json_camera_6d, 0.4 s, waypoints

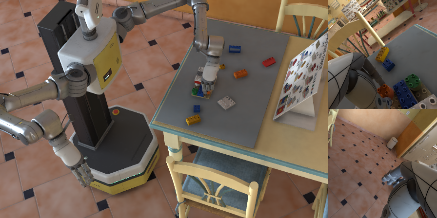R -310 227 1548, 7 62 78, 64 57 -51, 104, tips 9 -10 133, 25 112 135, 7 113 135, -11 113 131. L 213 -98 2042, 9 63 77, 30 -76 58, 15, tips 15 -29 134, 16 -70 135, 7 -49 68, -11 -47 60. Base. Camera 1608, -7 -62 -78
{"right": {"position": [-0.310, 0.227, 1.548], "rotation": [0.763, -0.536, 0.360, 0.642, 0.569, -0.514], "gripper": 0.104, "thumb": [0.009, -0.010, 0.133], "index": [0.025, 0.112, 0.135], "middle": [0.007, 0.113, 0.135], "ring": [-0.011, 0.113, 0.131]}, "left": {"position": [0.213, -0.098, 2.042], "rotation": [-0.951, -0.178, 0.252, 0.296, -0.759, 0.581], "gripper": 0.015, "thumb": [0.015, -0.029, 0.134], "index": [0.016, -0.070, 0.135], "middle": [0.007, -0.049, 0.068], "ring": [-0.011, -0.047, 0.060]}, "base": [0.000, 0.000, 0.000]}

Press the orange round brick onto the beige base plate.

{"right": {"position": [-0.310, 0.227, 1.548], "rotation": [0.763, -0.536, 0.360, 0.642, 0.568, -0.515], "gripper": 0.104, "thumb": [0.009, -0.010, 0.133], "index": [0.025, 0.112, 0.135], "middle": [0.007, 0.113, 0.135], "ring": [-0.011, 0.113, 0.131]}, "left": {"position": [0.215, -0.091, 2.051], "rotation": [-0.951, -0.178, 0.251, 0.295, -0.758, 0.581], "gripper": 0.000, "thumb": [0.017, -0.049, 0.128], "index": [0.019, -0.051, 0.129], "middle": [0.007, -0.049, 0.068], "ring": [-0.011, -0.047, 0.060]}, "base": [0.000, 0.000, 0.000]}
